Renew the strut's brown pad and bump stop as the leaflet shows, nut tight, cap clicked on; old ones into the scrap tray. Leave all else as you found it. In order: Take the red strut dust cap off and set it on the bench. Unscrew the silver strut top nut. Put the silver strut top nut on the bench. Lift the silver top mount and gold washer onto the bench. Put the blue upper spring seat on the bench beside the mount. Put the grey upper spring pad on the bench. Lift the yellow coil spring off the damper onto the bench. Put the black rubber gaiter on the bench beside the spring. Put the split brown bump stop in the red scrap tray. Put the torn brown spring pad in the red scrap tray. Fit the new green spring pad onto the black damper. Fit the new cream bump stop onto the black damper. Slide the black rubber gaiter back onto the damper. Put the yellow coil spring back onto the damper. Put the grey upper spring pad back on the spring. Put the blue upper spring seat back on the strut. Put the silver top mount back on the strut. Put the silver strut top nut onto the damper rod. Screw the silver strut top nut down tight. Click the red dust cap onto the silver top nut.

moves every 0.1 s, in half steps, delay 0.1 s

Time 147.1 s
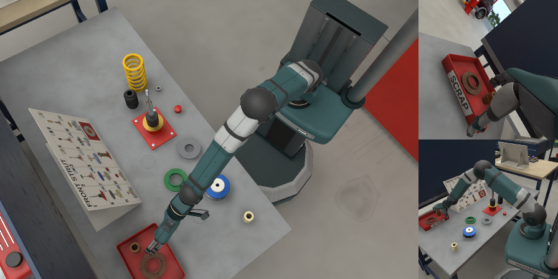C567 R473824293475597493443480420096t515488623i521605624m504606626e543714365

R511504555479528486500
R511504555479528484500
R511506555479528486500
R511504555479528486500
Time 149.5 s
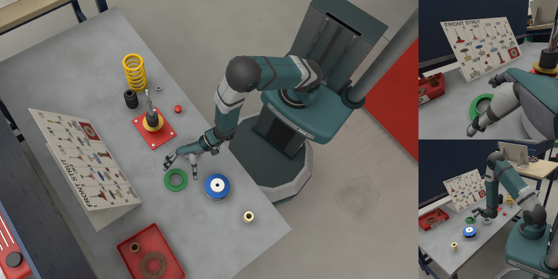C567 R488828352476564427405500532096t515488623i521605624m504606626e532709385

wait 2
Ri499500500m500489500
Ri497500500m500467492
Ri495500499m501446471
Ri495500499m502451456
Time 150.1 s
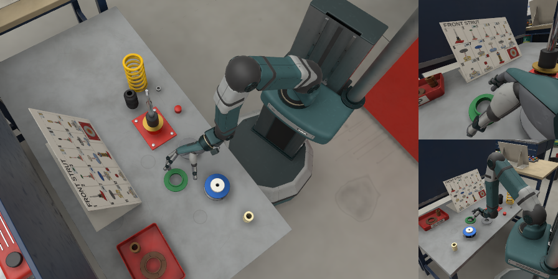C567 R488828352475564427405500532096t515488623i520605624m504593625e532709385

Rm501472461
Rm501491480
hold
Rm500499494
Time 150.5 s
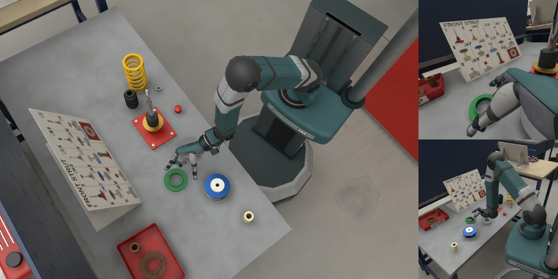C567 R488828352475564427405500532070t515488623i515601625m506544579e532709385

R498502498m500500495
R493510495
R486520492
R479532488
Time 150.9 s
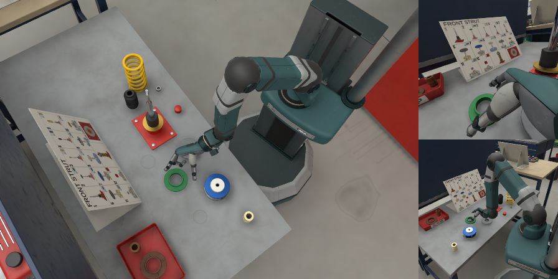C567 R487830352475564427405500532070t515488623i515601625m506544575e532710385

R477538488
R484538491
R493534497
R500530500
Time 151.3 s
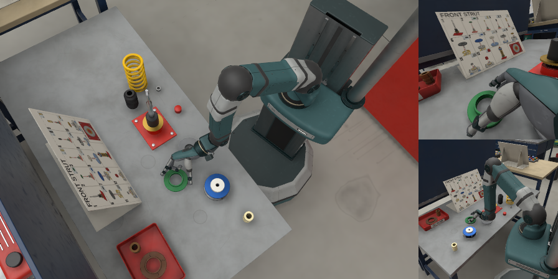C567 R484837350476564427405500532070t515488623i515601625m506544575e528717383

R500522502
R500512502
hold
hold
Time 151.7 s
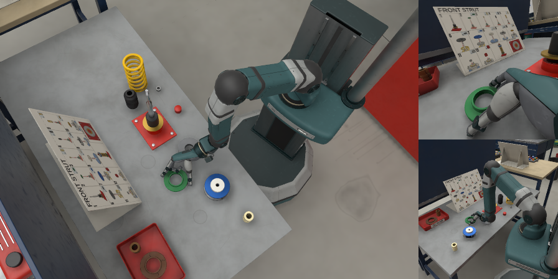C567 R484841350475564427405500532070t515488623i515601625m506544574e526721382

Rt500508501i500496500
Rt500510501i500496500
Ri500497500
Rt498504501i499501499
Rt498507502i499497500m500500497
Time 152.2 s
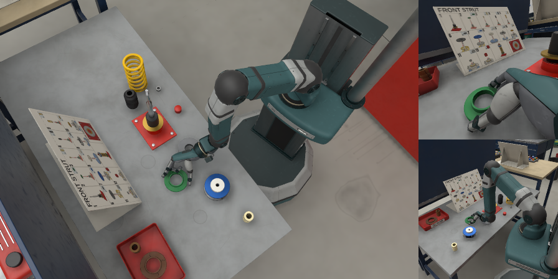C567 R484841350475564427405500532062t517494624i516597626m506544574e526721382

Rt498508502i499496501
Rt498509502m500500497
Ri500496501m500500497
Rm500500497
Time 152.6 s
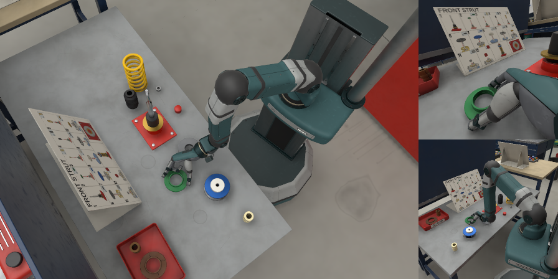C567 R484841350475564427405500532060t517495625i515597627m506544571e526721382

hold
Rt498507501m500500497
R498498498
R498482498t498506501m500500497
R498458500
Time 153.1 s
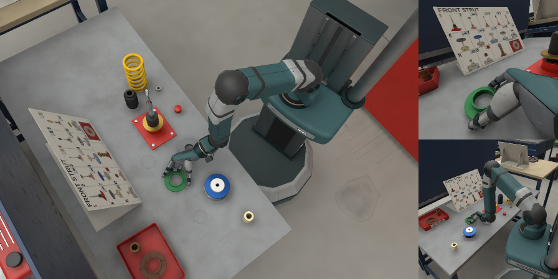C567 R484840350476564427405500532059t517496625i516596627m506544567e526721382

R500424502t500505501i500495501m500500497
R501400504
R499388504t501505501m500501498
R498386509500502500500
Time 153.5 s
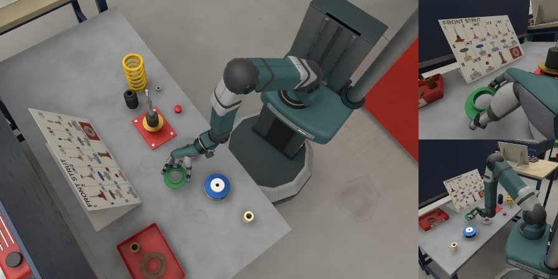C567 R483827350475564427405500532058t515497625i515596627m506544564e533708385

R494384513500504500500
R493386518500504500500t501505501
R492386520500506500500
R489388527500506500500
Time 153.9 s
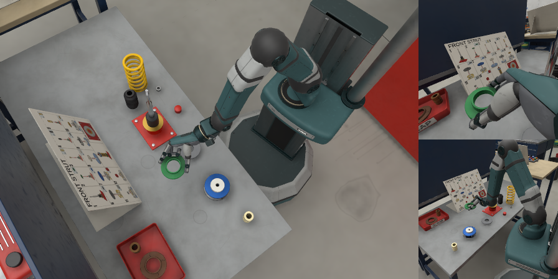C567 R482803353474564428406500534058t516497625i515595627m506545563e550689395

R486392535500508500500
R482396544500510500500
R478402555500514500500
R474408564500516500500
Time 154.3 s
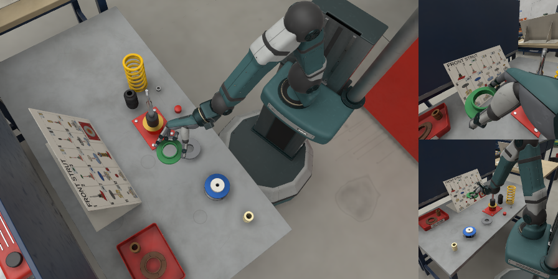C567 R480781360469564430408500540057t516498625i515595627m506545563e570677406

R470418575500518500500i499496501
R465428582502520500500
R460442591502522500500
R460454599500524500500
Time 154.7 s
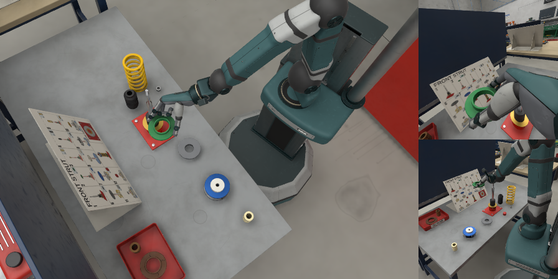C567 R474763374461564434414500551057t516498625i515595627m506545563e584674413

R457468606500524500500
R457482604500524500500
R463496593500520500500
R471514573500516500500
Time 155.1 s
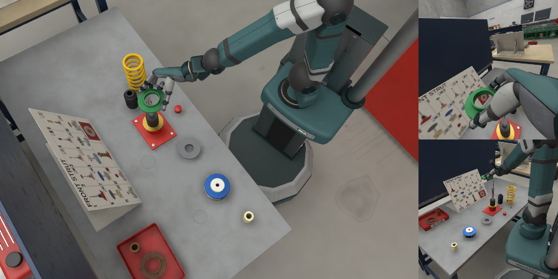C567 R465756394451564441423500564057t516497625i514594627m506545563e586674415

R481544548502510502500
R489574529
R494600513500502500500
R499612506
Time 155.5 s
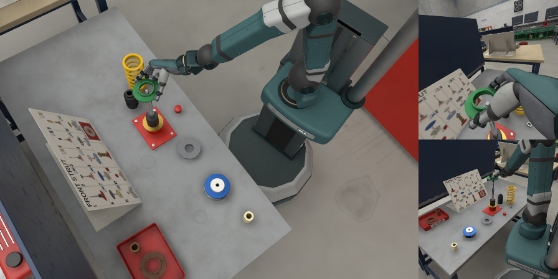C567 R461764404447564445428500570057t516497625i514594627m506545563e578675416

R500616502
R500616502
R500612502
R500600502
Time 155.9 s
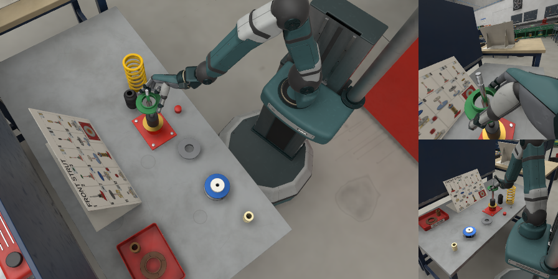C567 R460787405446564445429500570059t516496625i514595627m506545563e558681416

R500580502
R500558502
R500542502500500500500
R502532500
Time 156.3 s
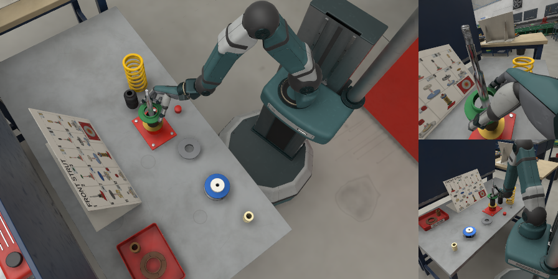C567 R460805405446564446429500570061t516495625i514596627m506545563e542691416

R500518500
hold
hold
hold
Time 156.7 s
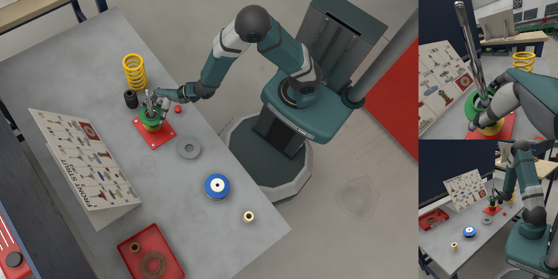C567 R460809405446564446429500570061t516494625i514596627m506545563e538694415

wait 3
R500504502
R500510502
R500516502
R502520502
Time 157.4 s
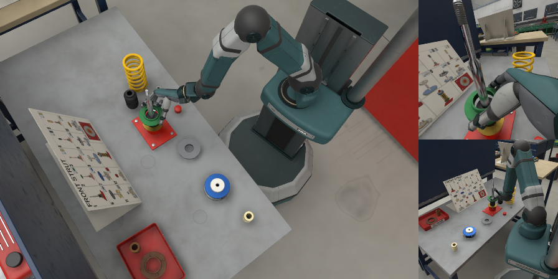C567 R460810405446564446429500570061t516494625i514596627m506545563e538695416

R500518500t499507501i501495501
R500516500
hold
hold
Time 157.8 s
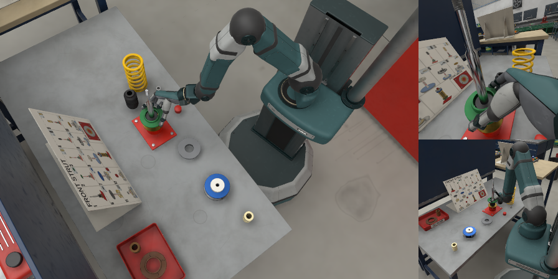C567 R460814405446564446429500570061t515494625i515595627m506545563e535697416

hold
R500512500
R500528500
R500542500
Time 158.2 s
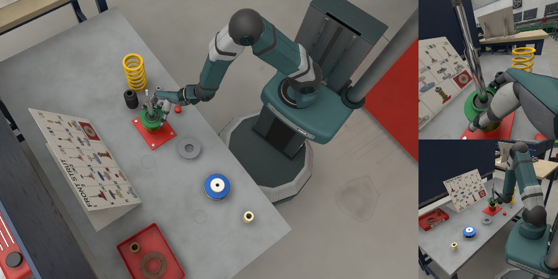C567 R460815406446564446429500570061t515494624i515595627m506545563e534698416

R500548500
R500540500t501508502
R502528500
R502512500
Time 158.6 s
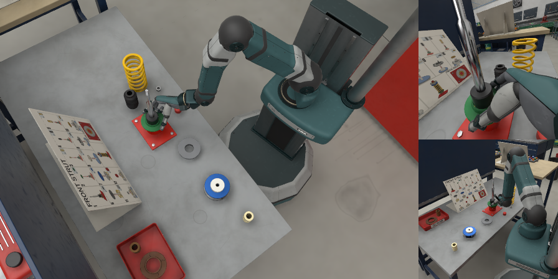C567 R460824406446565446429500570061t515494624i515595627m506545563e527705416

hold
R500502500
hold
Rt501506501i500497501
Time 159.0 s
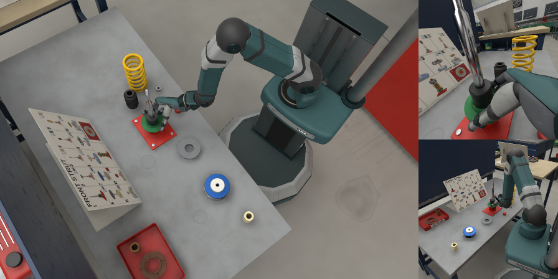C567 R461825406446564446429500570061t516494625i515595627m506545563e526707416

Rt500502500i500499500
Rt500499500i500501500
Rt500497499i500502499
Rt500497499i500502499
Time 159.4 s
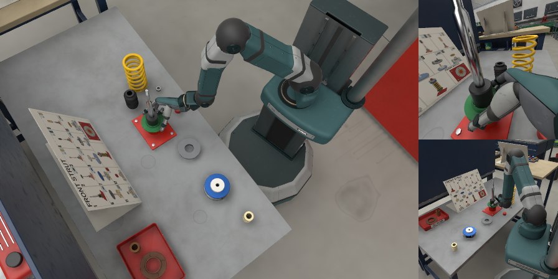C567 R461825405446565446429500570062t516493625i515597626m506545563e526707415

hold
Rt500498500i500502500m500500501
Rt499498499i500504499m500499505
Rt499498500i500505499m500498507
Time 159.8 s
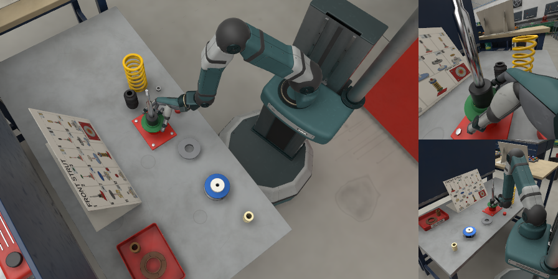C567 R461825405446565446429500570067t516490624i515600625m506545563e526707415

Rm500498508
Rt500498500i500503499m500500506
Rt500499500m500501504
hold
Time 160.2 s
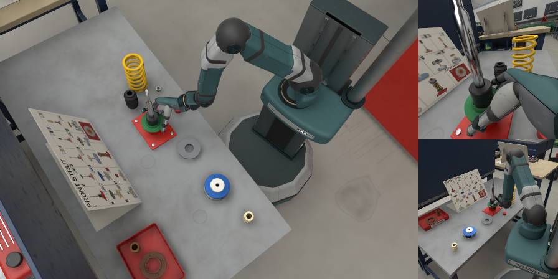C567 R461825406446565446429500570071t516488623i515604624m506543572e526707415

Ri500501500
Rm500500501
hold
R502498502
R510494510500502500500
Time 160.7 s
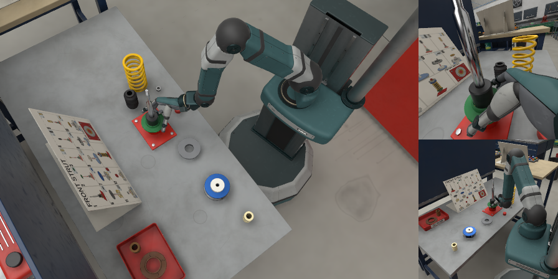C567 R461825406446565446429500570071t516488623i515605624m506544574e526707415

R525488524500506500500
R547478546500510500500
R563466561500514500500
R560456560500514500500
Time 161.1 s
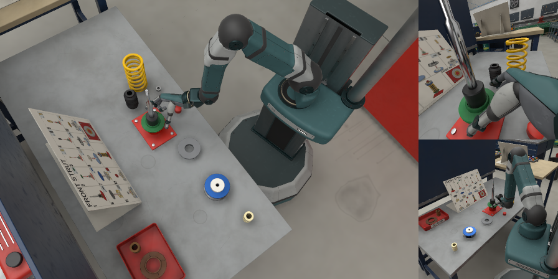C567 R466823410444565448432500573071t516488623i515605624m506544574e529704418

R547448546500512500500
R528428527500508500500
R512406510
R502390498502498500500
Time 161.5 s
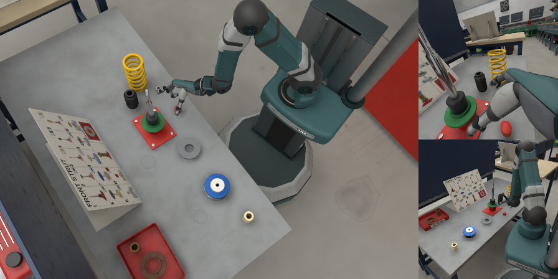C567 R475812420440564453438500579071t516488623i515605624m506544574e540693422

R500386492504496499500
R499384486504494499500
R500384480506492499500
R501386471510486498500
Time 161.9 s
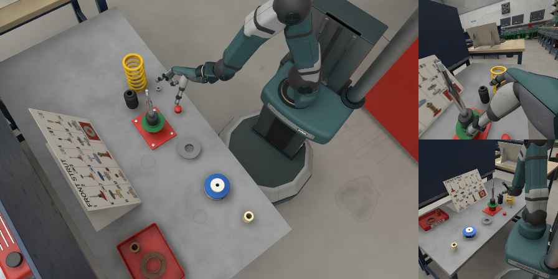C567 R476789419441565453436499577071t516488623i515605624m506544574e566678419

R503390461514482497500
R502404447518476499500
R502422436522472498500
R501446431522468498500
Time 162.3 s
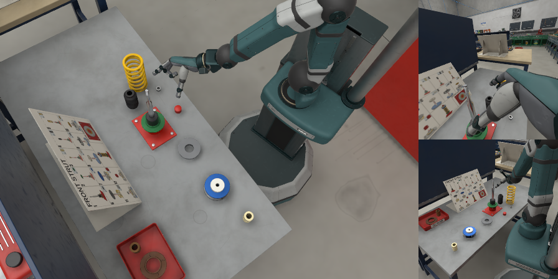C567 R476767412448571452428493569071t516488623i515605624m506544574e590673416

R503468430522468500500
R503488428522468500500
R503500432520470500500
R502504455512480500500
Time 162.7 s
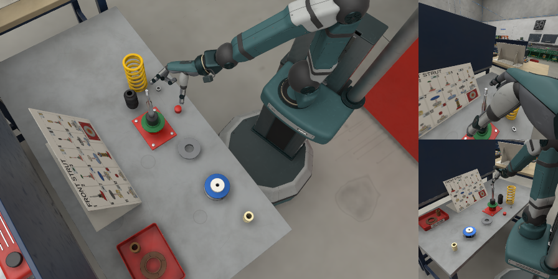C567 R477759399459579455415483549071t516488623i515605624m506544574e596673416

R502502479504492501500
R501500494
hold
hold
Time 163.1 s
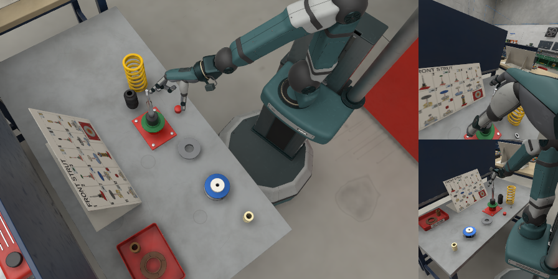C567 R478760393462581456411480540071t516488623i515605624m506544574e596673416

hold
R501508473510488500500
R502518447518474501500
R503528432523468502500
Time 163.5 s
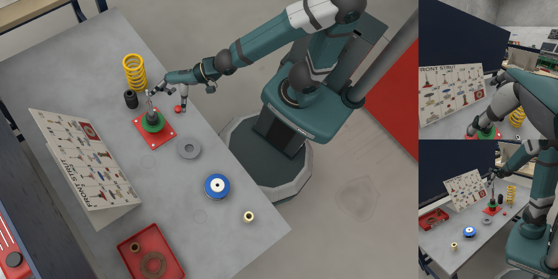C567 R478761390464583457409479534071t516488623i515605624m506544574e595673416

R505532432521468504500
R509534431521468504500
R514536432521468504500
R516538434522468506500
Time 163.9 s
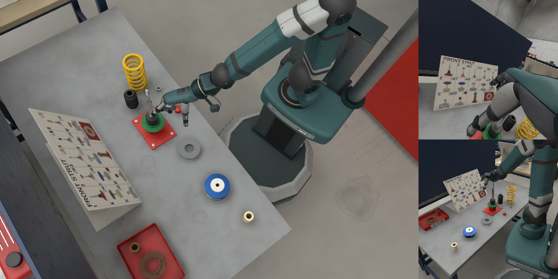C567 R479768376471589464404473509071t516488623i515605624m506544574e588674415

R520538435522468506500
R525536438522468506500
R529536439522468506500
R531538441520468508500
